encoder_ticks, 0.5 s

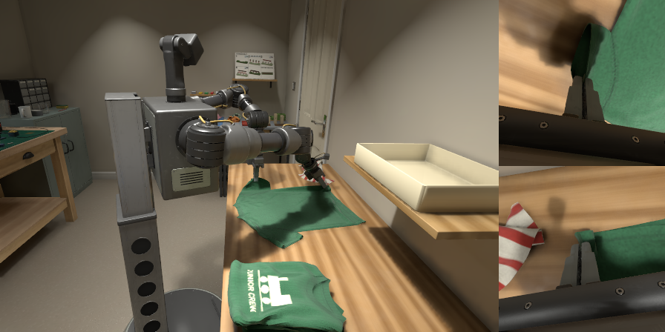R joints 84 -11 -103 44 -63 -30 -23, 726 -3 33, 58 -13 -80, -24 -97 -2, 2. L joints 101 20 -112 120 -69 0 -5, 431 143 58, 0 0 -100, -24 -97 0, 3. Torso joints 679. Base. Camera -135 -939 566, 41 84 -34, 90 -43 2
3007,1923,880,2548,1328,1710,1783,2,3202,2273,775,3417,1260,2052,1990,3,679,0,0,2048

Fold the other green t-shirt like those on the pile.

3022,2005,908,2683,1323,1688,1835,2,3240,2172,801,3402,1253,2109,2079,1,679,0,0,2048
